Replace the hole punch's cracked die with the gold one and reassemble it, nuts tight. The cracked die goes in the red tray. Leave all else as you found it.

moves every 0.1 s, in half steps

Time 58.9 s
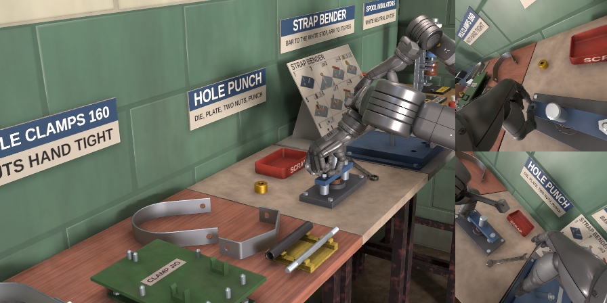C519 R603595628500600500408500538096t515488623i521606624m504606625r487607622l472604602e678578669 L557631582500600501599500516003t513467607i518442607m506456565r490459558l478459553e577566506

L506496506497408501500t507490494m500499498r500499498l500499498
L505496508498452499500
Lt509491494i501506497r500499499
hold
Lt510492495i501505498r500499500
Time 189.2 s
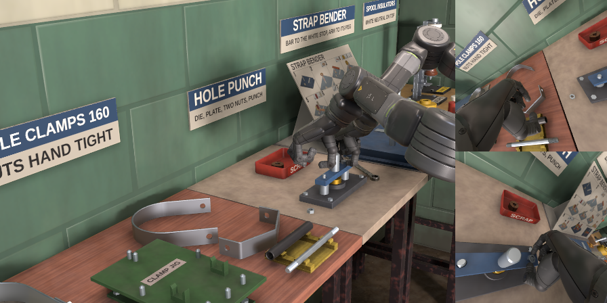C519 R576633608500600500453500588011t516528606i518565607m506543567r491540559l478540554e638559638 L544609540500600500592500461014t518474606i517433607m506456575r490460566l479461560e582566453

R501498503500380500500t501498500m500500506r500500504
R499498502500380500500t501501500m500500505l500500503e579520577
R499498502499384502500t501501500m500500504l500500503
R499498502497396501500r500500502e566520552
R502498501497410501500
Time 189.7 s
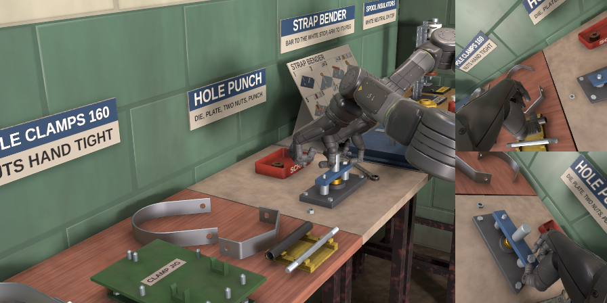C519 R576633608500600500400500509013t517527606i517567607m506543574r491540564l478539558e656563656 L544609541500600500592500461014t518474606i517433607m506456575r490460566l479461560e582566453

R499496502500420500500t500503500i500497501r499500503l501500501e534514525
R499498502499436502500t500505500i500496501
R500498500499452502500i500495500
R501500498500474500500i501495500
R500498500500498500500t500497500i500499500
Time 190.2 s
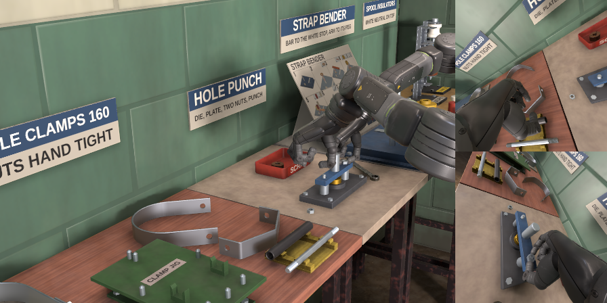C519 R575633609500600500405500468006t517531607i518562608m506543574r490540566l479539559e662567660 L544609541500600500592500461014t518474606i517433607m506456575r490460566l479461560e582566453

R503498499500532500500t500500499i500498499m500501500r500501499
R504500501500560500500t501505497i501495497m500500497r500500497l500500498e487482487
R503498499500578500500t501511495i502489495
R503498499500590500500i502490495m500500497r500500497l501500497
R503496499500602500500t501510496i502490496m500500497r500500497
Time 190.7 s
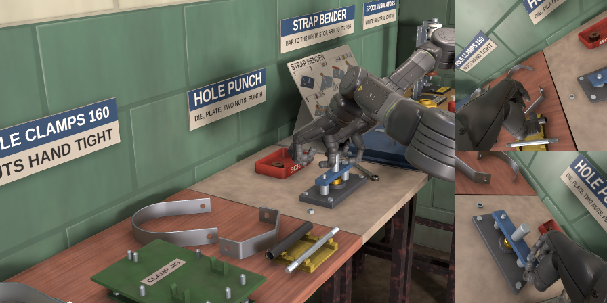C519 R576633609500600500402500517005t517532606i518560607m507543571r490540563l479540557e657563656 L544608541500600500592500461014t518474606i517433607m506456575r490460566l479461560e582566453

R504498498500612500500m500500497l501501498e427468433
R504498498500618500500m500500497r500500497l500500498
R504498498501620498500t502511495i501490495m500500497l500500498
R502498497501620498500m500500497r500501497l500500498
R502498497501622498500e427506417
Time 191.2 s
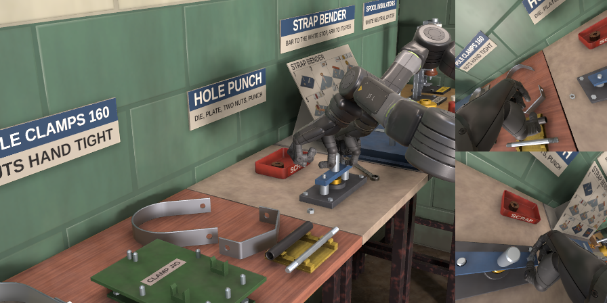C519 R576633608499600500472500596004t517533606i518559608m507543566r490540559l479540554e639559639 L544609540500600500592500461014t518474606i517433607m506456575r490460566l479461560e582566453

R502498497501620498500t502509495i502491495m500500498l500500498
R502498497499596497500t501504498i501496498m500501500r500499500l501500500
R501498498498564499500t500499500i500500499m500500501r500499501l500500501
R502498501498498499500t500498500i499501500
R502498504498432499500t501497500i500501499
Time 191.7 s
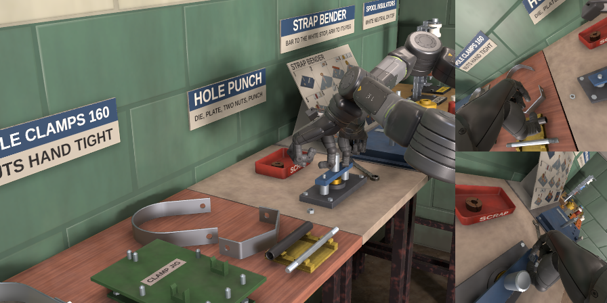C519 R576633608500600501516499599006t516531606i518561608m507543566r490539559l478540554e630561628 L544609540500600500592500461014t518474606i517433607m506456575r490460566l479461560e582566453

R502496504498390499500t501497501i500502500
R502498504499380497500t500495500i499505500m500500501r500500501e561484568
R501498503498380499500t500497500i499505500m500500504r500500502l500500502
R501498503498382499500m500500506e574504577
R501498503500382500500m500500506r500500502
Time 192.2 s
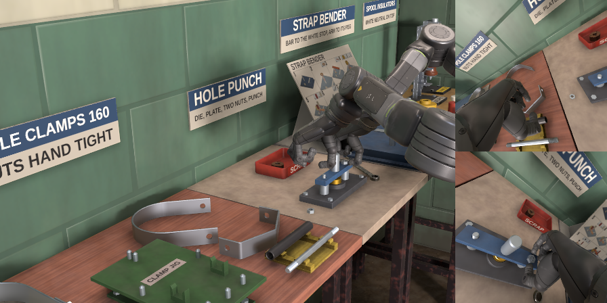C519 R576633608501600500424500565013t517527607i517566608m507543571r490539561l478540555e645559645 L544609540500600500592500461014t518474606i517433607m506456575r490460566l479461560e582566453

R500498500500382500500r500500502l500500502
R500500500499390502500m500500502r500500502e571530563
R499498502497404501500r500500502e555516540
R499498502497416501500t500502500i500498500m500500501r500501503l501499503
R500498500499434502500t501505500i501495501r500501503
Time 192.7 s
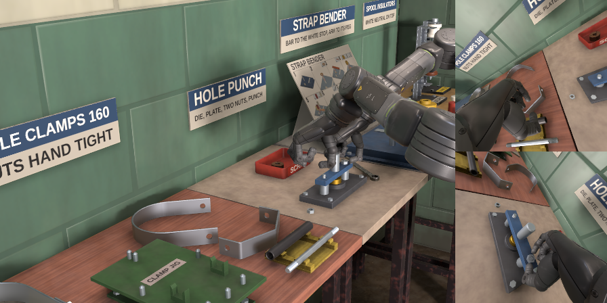C519 R575633609500600501400501491013t517527607i517566608m507543574r490540564l478540558e660564658 L544609541500600500592500461014t518474606i517433607m506456575r490460566l479461560e582566453

R500498500499450502500i501495500
R500498500499472502500i501495500
Rt500499499i500499499
R503498499500498500500t500501498i500497498m500500499r500500499l500500499
Rt500505497i500495497m500500497r500500497l501500497
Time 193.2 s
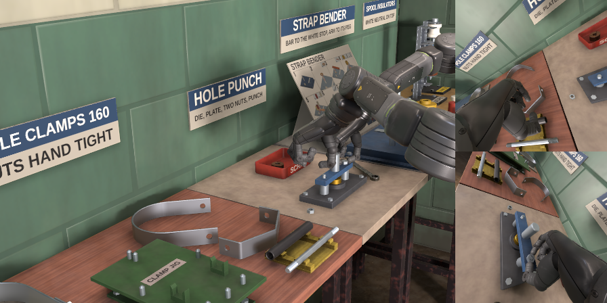C519 R575633609499600500405499468007t517530606i518561607m507543573r490540566l479539559e662567660 L544609541500600500592500461014t518474606i517433607m506456575r490460566l479461560e582566453

Ri501495498
Rt501504499m500500497r500500497
Rm500500497r500500497l501500497 L503498499
R501498498i501495498m500500497
R502498497t500503499m500500497r500500497
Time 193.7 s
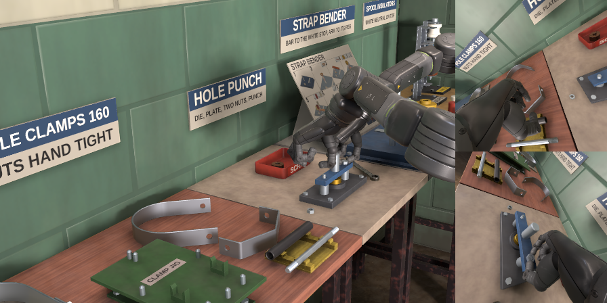C519 R575633609500600500405500468005t518532606i518560607m507543568r491540561l480539555e662567660 L544609541500600500592500461014t518474606i517433607m506456575r490460566l479461560e582566453

Rm500500497r500500497l500500498
Rt500504498i501494497m500500497l500500498
Rt500505498i501493497m500500497r500501497
Rt501506497i501492496l500501498
Rt501507496i502491495m500501498
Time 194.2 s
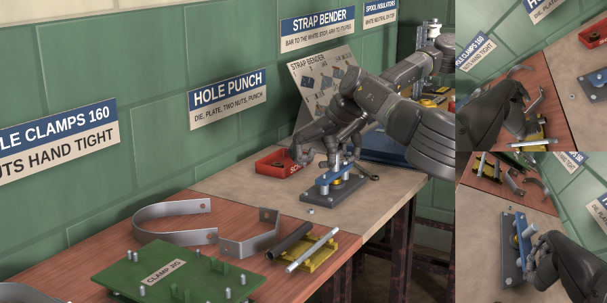C519 R575633609500600500405500468005t518532606i518560608m507543564r491541557l479540552e662567660 L544609541500600500592500461014t518474606i517433607m506456575r490460566l479461560e582566453

R502500497501514498500t501509495i502489494r499501499
R504500498501542498500m500501499l500501499
R504500498500566500500m500501499r499502499
R504498498500582500500i502489495
R504498498500594500500
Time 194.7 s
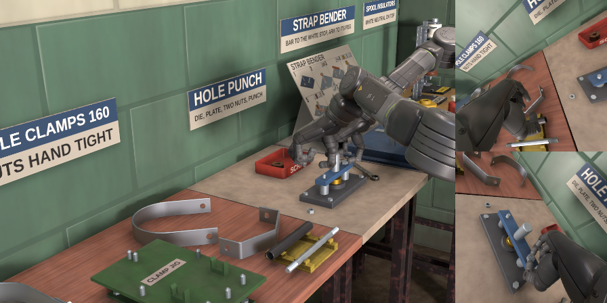C519 R576633609500600500401500514005t518532606i518560608m507545563r490542556l478541551e659563657 L544609541500600500592500461014t518474606i517433607m506456575r490460566l479461560e582566453

R505500496500606500500
R503500495502614501500
R503498495503620499500
R503498495501620498500e416488412
R503498495500622500500
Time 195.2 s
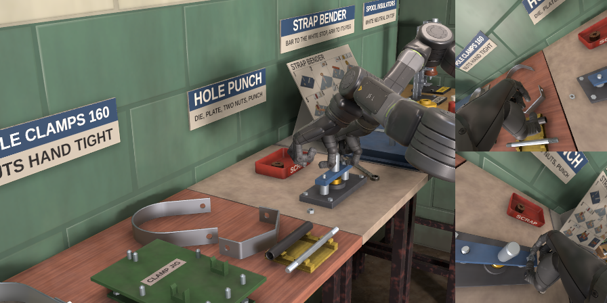C519 R576633608500600500458501591005t518533606i518560608m507545563r490543556l478541551e641558640 L544609540500600500592500461014t518474606i517433607m506456575r490460566l479461560e582566453

R501498496500620500500
R501498496500614500500t500506497i501492496l500501500
R501498496500588500500t500502499i500498499l500501500
R501498498500546500500t500499500i500501500l500499500
R500498500500476500500t500498500i500501500l500499500e507492504
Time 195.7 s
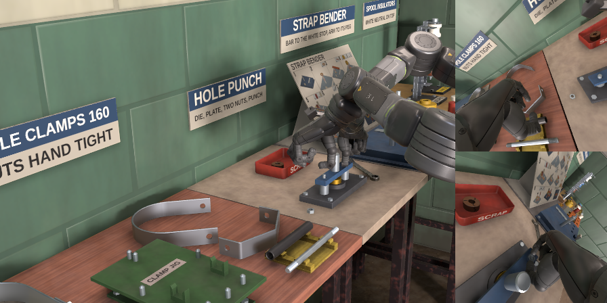C519 R576633608500600500525500597006t517532606i518562608m507545563r490543556l478541551e629561628 L544609540500600500592500461014t518474606i517433607m506456575r490460566l479461560e582566453

R501498503500418500500t500497500i500502500
R502498504500386500500t500497500i500502500
R502498504500380500500t500497500i499504500
R501498503500380500500e571496577
R501498503500380500500i500503500
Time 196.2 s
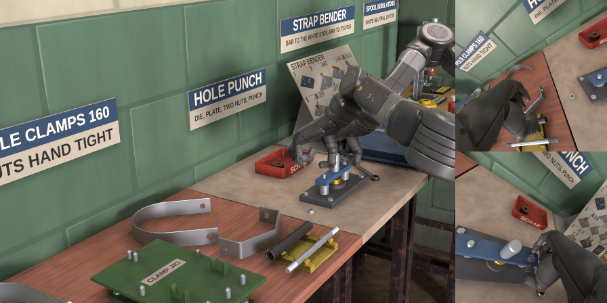C519 R576633608501600500434500575013t517528606i517566608m507545563r490543556l478541551e642558642 L544609540500600500592500461014t518474606i517433607m506456575r490460566l479461560e582566453

R501498503500382500500i500501500
R501498503499384502500m500499502r500499502l501500501e577528572
R499498502499398502500
R499498502499408502500m500499505r500499504l500500503e548516536
R499500502500420500500t500503500i500496500m500499510r500498509l501498508
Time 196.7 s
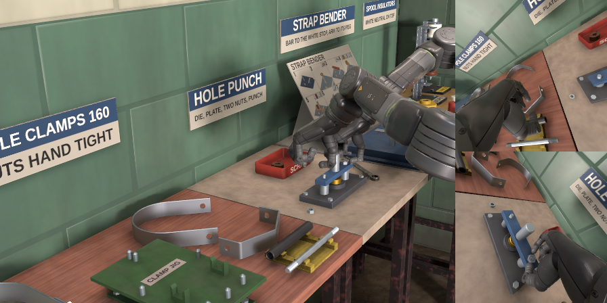C519 R576633608500600501400500494012t517528606i517567608m507544566r490541559l478541553e659563657 L544609540500600500592500461014t518474606i517433607m506456575r490460566l479461560e582566453

R499498502499436502500t500505500i500495500
R500498500497456501500
R500498500500478500500t500499500i501495500
R500498500500502500500t500499499i500499499
R504500498501536498500t501503498i501496498m500500498r500501498l500501498
